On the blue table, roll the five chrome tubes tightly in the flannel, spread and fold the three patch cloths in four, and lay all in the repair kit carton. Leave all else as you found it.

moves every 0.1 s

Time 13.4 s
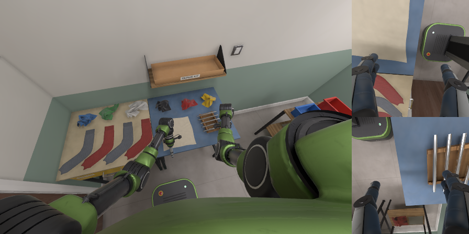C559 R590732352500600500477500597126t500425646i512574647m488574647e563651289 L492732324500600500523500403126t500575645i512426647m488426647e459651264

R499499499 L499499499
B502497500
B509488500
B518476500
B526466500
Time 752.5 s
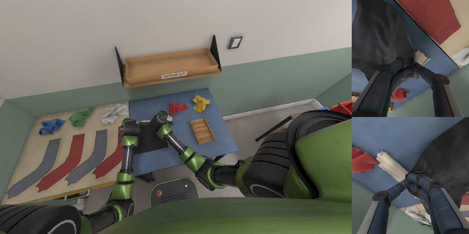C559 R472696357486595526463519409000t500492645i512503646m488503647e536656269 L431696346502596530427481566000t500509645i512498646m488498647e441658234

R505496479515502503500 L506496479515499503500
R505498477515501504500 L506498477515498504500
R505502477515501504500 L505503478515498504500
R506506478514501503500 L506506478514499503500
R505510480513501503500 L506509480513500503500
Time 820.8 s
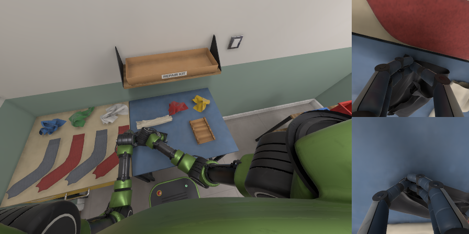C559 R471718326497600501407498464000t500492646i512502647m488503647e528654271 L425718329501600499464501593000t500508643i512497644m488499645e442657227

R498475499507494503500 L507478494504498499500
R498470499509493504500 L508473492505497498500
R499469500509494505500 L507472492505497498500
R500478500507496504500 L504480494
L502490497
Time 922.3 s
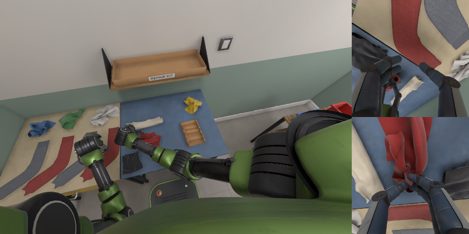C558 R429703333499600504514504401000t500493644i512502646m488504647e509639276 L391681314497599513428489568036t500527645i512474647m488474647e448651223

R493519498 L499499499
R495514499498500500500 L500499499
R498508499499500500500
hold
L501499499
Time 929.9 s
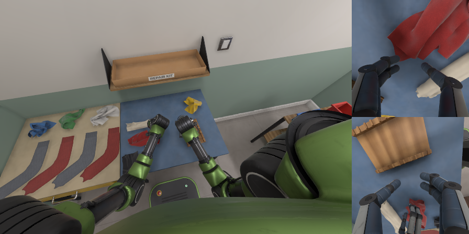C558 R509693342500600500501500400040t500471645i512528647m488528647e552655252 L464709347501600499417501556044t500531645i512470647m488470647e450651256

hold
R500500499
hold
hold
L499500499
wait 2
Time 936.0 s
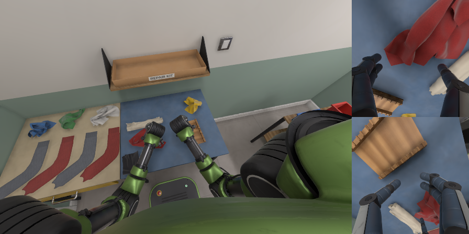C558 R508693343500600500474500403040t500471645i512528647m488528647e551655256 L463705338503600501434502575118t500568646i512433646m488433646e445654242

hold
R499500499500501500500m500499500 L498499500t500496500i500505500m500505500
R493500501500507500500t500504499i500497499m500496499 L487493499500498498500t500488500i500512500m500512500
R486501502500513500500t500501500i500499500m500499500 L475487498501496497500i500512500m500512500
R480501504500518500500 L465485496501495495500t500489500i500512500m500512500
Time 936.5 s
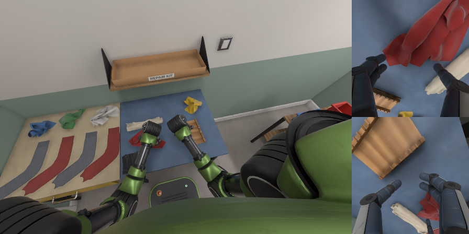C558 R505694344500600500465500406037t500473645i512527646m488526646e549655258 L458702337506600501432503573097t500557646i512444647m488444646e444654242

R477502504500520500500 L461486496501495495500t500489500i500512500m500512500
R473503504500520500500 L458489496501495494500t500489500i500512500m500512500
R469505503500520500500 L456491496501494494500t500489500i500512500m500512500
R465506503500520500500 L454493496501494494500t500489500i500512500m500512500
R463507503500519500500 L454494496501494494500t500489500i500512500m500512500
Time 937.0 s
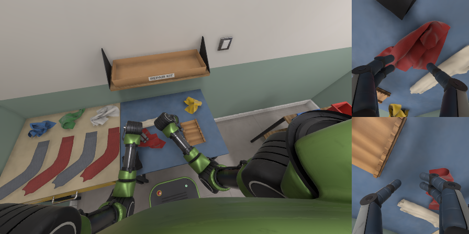C558 R492696346500600500438500421038t500472645i512527647m488527647e540654268 L439698336515599503426509567064t500542646i512461647m488461647e442655238

R462507503500519500500 L456496496501495494500t500488500i500512500m500512500
R461509503500519500500 L459498497501495494500t500488500i500510500m500510500
R459510503500518500500 L463500498501495493500t500492498i500506499m500506499
R457512503500517500500 L467501499500495493500t500497500i500503500m500503500
R457514502500517500500 L471502499500495493500t500493498i500505499m500505499
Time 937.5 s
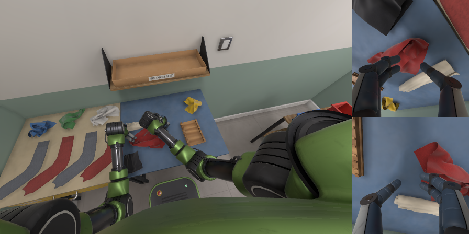C558 R474701347500600500419500441038t500472645i512527647m488527647e526649279 L423698336526597505423517561040t500529645i512472646m488472646e441655238

R457515500500517501500 L474503499501495494500t500485496i500511498m500511498
R460515498500514501500 L480504497501495495500t500497500i500502500m500502500
R463514497499511502500 L486504497500496496500t500505502i500498501m500498501
R471512497499509502500 L492503497500497497500
R479509497499507502500 L495502498500498497500t500505501
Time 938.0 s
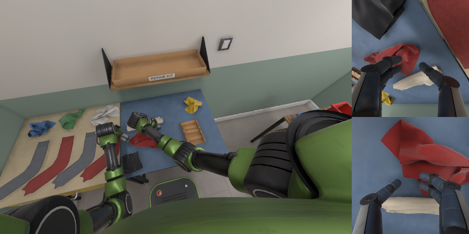C558 R459703344499600499409499458038t500472645i512527647m488527647e513638285 L417696332532594508421523556036t500527646i512474646m488474646e441651237

R489505498
L500500499m500499500
R500500499
R501499499
hold
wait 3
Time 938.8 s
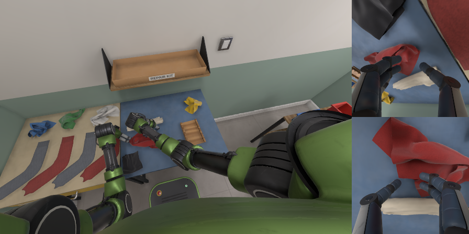C558 R457704344498600499409498460038t500472645i512527647m488527647e510636286 L416696332534594508421524556037t500528645i512474647m488473647e441651237

L502499499
hold
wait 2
R501506499500501500500
R500512498500502500500
R500516498
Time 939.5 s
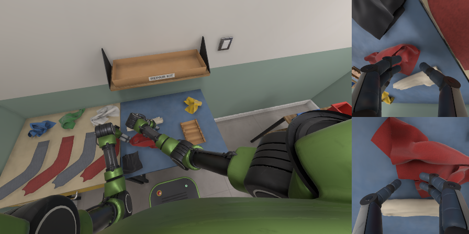C558 R457706344498600499408498461038t500472645i512527647m488527647e510636286 L416696332534594508421524556037t500528645i512474647m488473647e441651237

R500516498
R501514499
R501511499
R501507499
R501505499
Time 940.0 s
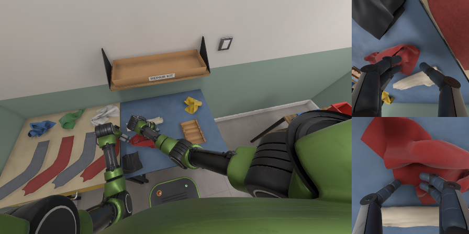C558 R456712343498600499408498461038t500472645i512527647m488527647e508635287 L416696332534594508421524556037t500528645i512474647m488473647e441651237

hold
hold
Rm500501500
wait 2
R501502499t500504500i500495500m500496500
R499502498
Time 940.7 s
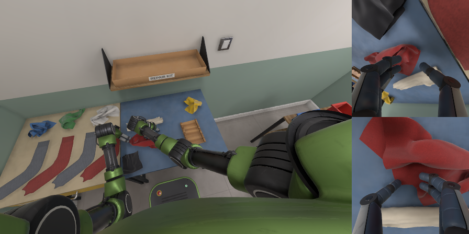C558 R456713344498600499408498461037t500472645i512526647m488526646e508635287 L416696332534594508421524556037t500528645i512474647m488473647e441651237

R498502498t500504500i500495500m500496500
R498502497t500504500i500495500m500496500
R498502497t500504500i500495500m500496500
R498502497t500504500i500495500m500496500
R498502497t500504501i500495500m500496501
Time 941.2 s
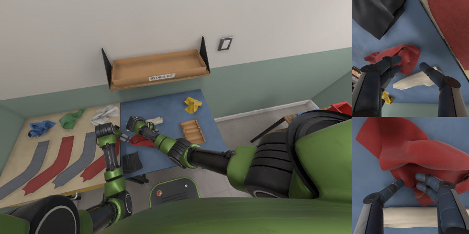C558 R455713343498600499408498461023t500479645i512518647m488519646e507634288 L416696332534594508421524556037t500528645i512474647m488473647e441651237

R498502497t500504501i500495500m500497501
R498502497500500500500t500504500i500495500m500496500
R497502497t500505500i500495500m500495500
R497502497t500505500i500495500
R498502497i500495500m500496500
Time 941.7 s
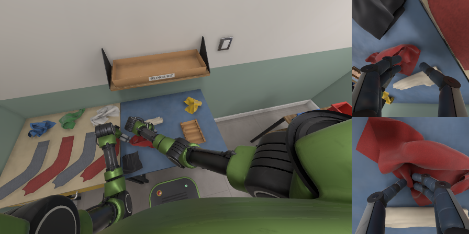C558 R453713343499600500408499461010t500485645i512512647m488513646e505633288 L416696332534594508421524556037t500528645i512474647m488473647e441651237

R498502497t500504500i500495500m500496500
Rt500504500i500495500m500496501
R499502498t500505500i500495500
Rt500505500i500495500m500496501
Rt500505500i500494500m500495500
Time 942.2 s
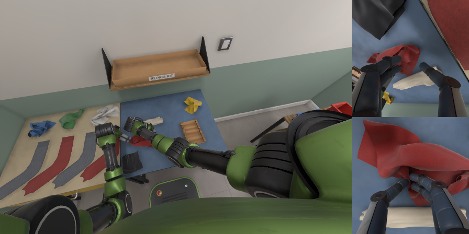C558 R452712342499600499408498461001t500489646i512507647m488507647e505632288 L416696332534594508421524556037t500528645i512474647m488473647e441651237

Rt500503500i500494500m500495500
Rt500500499i500498499m500495500 L501499500
Rm500494500
Rt500508497i500493497m500495498
R503503499t500519492i500485493m500489494
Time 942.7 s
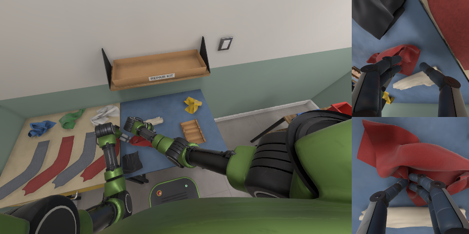C558 R452712342498600499408498461000t500488646i512505647m488503647e505632288 L416696332534594508421524556037t500528645i512474647m488473647e441651238

Rt500529484i500477488m500483489
Rt500530483i500476487m500480488
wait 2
R503501499
R505499500i500476487
R507495501
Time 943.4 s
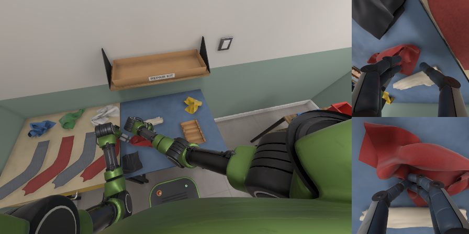C558 R452712342498600499408498461000t500493644i512503646m488502645e505633288 L416696332534594508421524556037t500528645i512474647m488473647e441651237

R509490502t500525485
R510485502
R512483503
R512483503
R511485503m500482490
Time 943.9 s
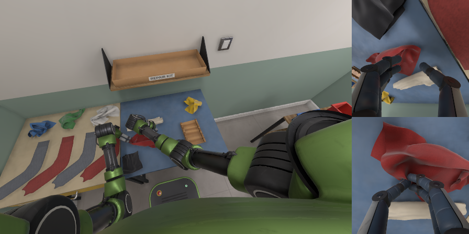C558 R456707343498600499408498461000t500493644i512503646m488502645e510636286 L416696332534594508421524556037t500528645i512474647m488473647e441651237

R508488502
hold
hold
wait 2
R503498500500499500500
R506496501500498500500
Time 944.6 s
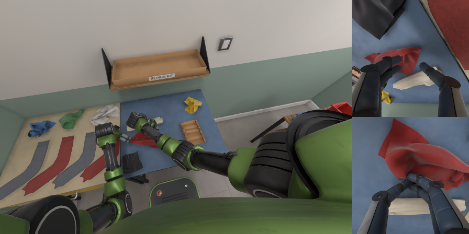C558 R458704344499600499408498461000t500493644i512503646m488502645e511637286 L416696332534594508421524556037t500528645i512474647m488473647e441651237

R511494503501496500500
R515492504501494499500
R518491504501493499500
R519490504500493499500
R520489504500492500500
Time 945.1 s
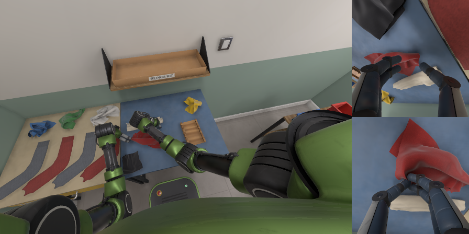C558 R464701346500600500411500453000t500493644i512503646m488502645e516640283 L416696332534594508421524556037t500528645i512474647m488473647e441651237

R520489504501492500500
R520489504502491500500
R520490504503491500500
R521490503502490500500
R521490503502490500500
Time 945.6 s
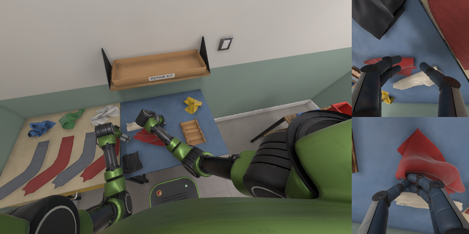C558 R473696348499600502419501442000t500493644i512503646m488502645e524644279 L416696332534594508421524556037t500528645i512474647m488473647e441651237

R520490503502491500500
R518491503503492500500
R514492502502493500500
R511494501502495500500
hold
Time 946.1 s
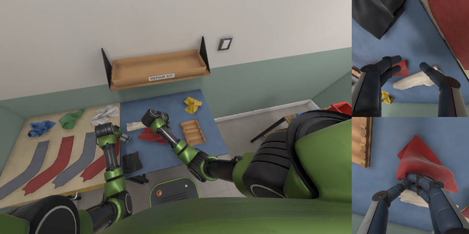C558 R478697352499600505426502433000t500493644i512503646m488502645e528650278 L415700335534594508421524556037t500528645i512474647m488473647e439655240

hold
hold
hold
R501499499500498500500 L505499503500501501500
R502499499500496500500 L510499506500503503500
R502499498500493500500 L517499512501505505500
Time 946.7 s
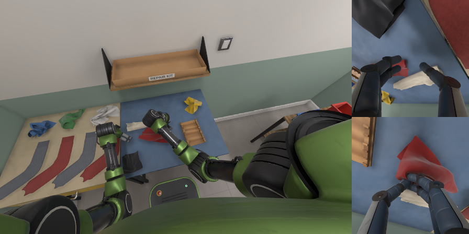C558 R480693349499600505427503431000t500493644i512503646m488502645e531647275 L417696333533594508421523556037t500528645i512474647m488473647e441651238

R502499498500491500500 L523499516501508506500
R502499498500489499500 L528499520501509507500
R503499498500488500500 L530499521502511508500
R503499498500488501500 L530501520502511508500
R503498498500489502500 L529501519501512508500
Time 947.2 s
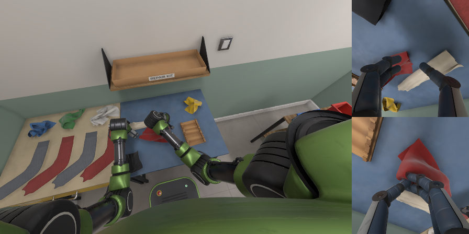C558 R480696351498600505439503420000t500493644i512503646m488501645e532652275 L427700344523597505428513568037t500528645i512474647m488473647e440654244

R503498498500490503500 L526503517501512507500
R503499498500491503500 L524505515501511506500
R502499499500493503500 L518505511501509505500
R502499499500495502500 L514503508501506504500
R501499499500497501500 L508502504
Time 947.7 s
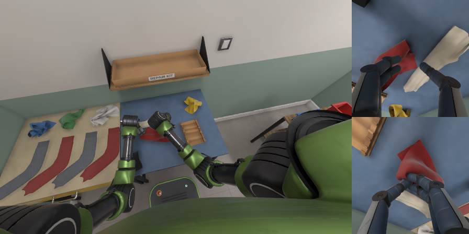C558 R480696351494600504449501414000t500494644i512503646m488501645e535653272 L436702350515599503438507578038t500528645i512474647m488473647e441653249

L504501501500502501500
hold
hold
hold
R501499499500499500500 L501499500500497500500
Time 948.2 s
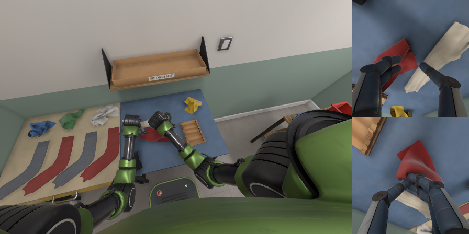C558 R481696351494600504451500413000t500494644i512503646m488501645e535653272 L437703351514599503440506580037t500528645i512474647m488473647e442653249

R502499498500497501500 L503499502500494500500
R503498497500495502500 L505500503499490499500
R503498496501493502500 L506500505498487499500
R503498495501492503500 L507501505498485498500
R503498494500491503500 L508501506498483498500
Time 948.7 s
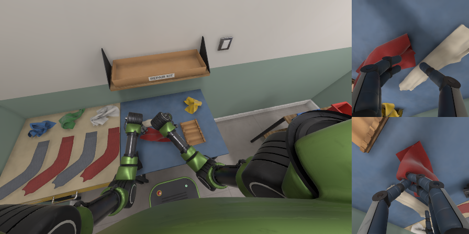C558 R481695350491599504459500409000t500494644i512503646m488501645e538653270 L439703353515599503427509568038t500528645i512474647m488473647e442653252

R504498495500491503500 L509502506498483498500
R504498495500491503500 L509502506498482498500
R504498495501491503500 L509503506497482498500
R503498495501490503500 L510503506497482498500
R503498494501490503500 L510503506496482498500
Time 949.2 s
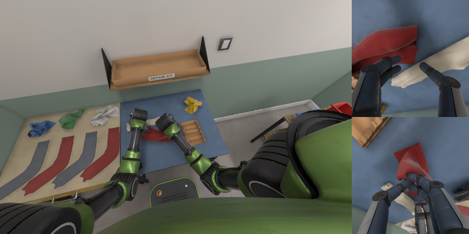C558 R483695348486599503472498404000t500494644i512503646m488501645e542654266 L443705356517598504412514545038t500528645i512474647m488473647e443651259

R503499494501491504500 L511504507496483498500
R504498494501492504500 L512505508495483498500
R504499494501492504500 L514506508495483497500
R504498495501491504500 L513507507495483497500
R504499494501491504500 L512508506495483497500
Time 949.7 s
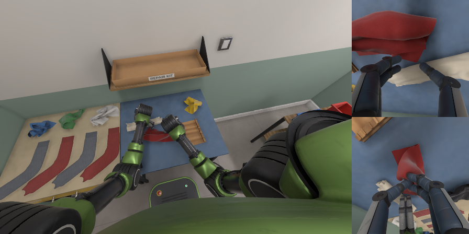C558 R484694346480598502484499401000t500494644i512503646m488501645e546655262 L448707359520598502404519522038t500528645i512474647m488473647e445648268

R503498495501491504500 L510508506495483497500
R503498495501491504500 L508508505496484497500
R503499495501492504500 L504511502497488498500
R503499495501493503500 L502514500498492499500
R503499495501494502500 L500515499
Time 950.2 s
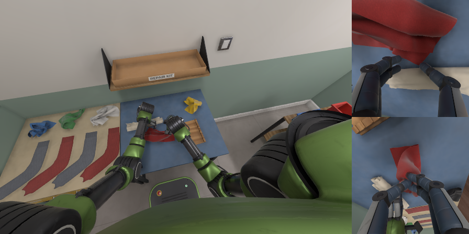C558 R485694344475597500497499400000t500494644i512503646m488501645e549655258 L451712361523597500403523500038t500528645i512474647m488473647e446645275

R503499496 L500512499
R501499497500498501500 L500507499
R500499498500499501500
R500499499
hold
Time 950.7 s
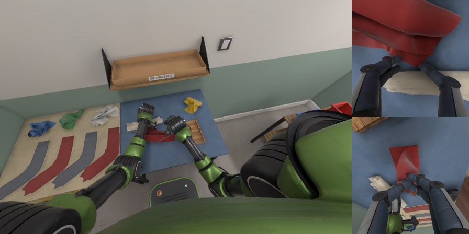C558 R485694343473596500500500400000t500494644i512503646m488501645e550655257 L451715361523597500403523499037t500528645i512474647m488473647e446644276

hold
R501499496
R503497493500499499500
R505496487501498499500
R507495483501498498500
R508496480501497498500
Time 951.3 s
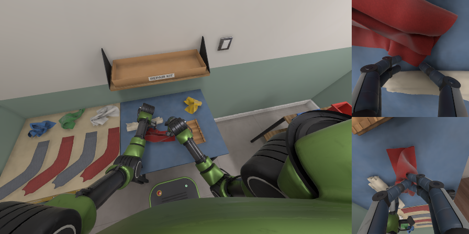C558 R487693340474597500502500400000t500494644i512503646m488501645e552655254 L451715361523597500403523499037t500528645i512474647m488473647e446644276

R509495478501497498500
R510497477501497498500 Lt500501500
R510498476501497498500
R510499477501497498500 Lt500501501
R511500477501497497500
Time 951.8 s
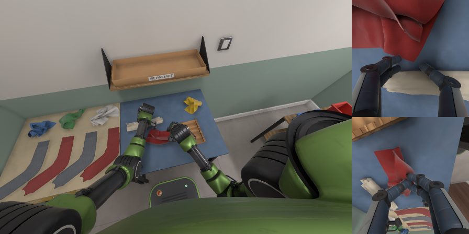C558 R491691330478597500506502400000t500494644i512503646m488501645e558654247 L451715361523597500403523499037t500528645i512474647m488473647e446644276

R511503477501498497500
R510505478501498497500
R510508479501499497500
R510510480501498497500
R510513480
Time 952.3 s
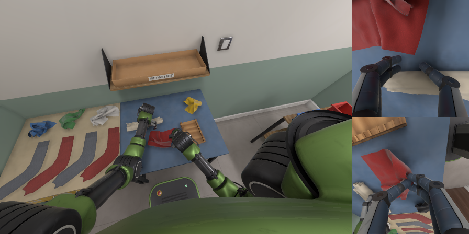C558 R496694321482598501509503400000t500494644i512503646m488501645e566652240 L451715361523597500403523499037t500528646i512474647m488473647e446644276

R510515481501498497500
R509516483500498496500
R509517485500499496500 Lt500502500
R508519487499499496500 L500501499500500499500
R507520489499499496500
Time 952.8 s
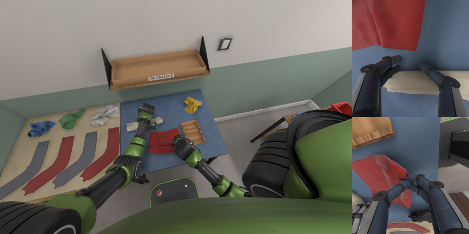C558 R500701314487599501511503401000t500494644i512503646m488501645e572650237 L451715361523597500403523499038t500528646i512474647m488473647e446644276

R506521491498498496500
R505519493498499496500 Lt500501500
R504516495499499496500
R502512497
R501507498
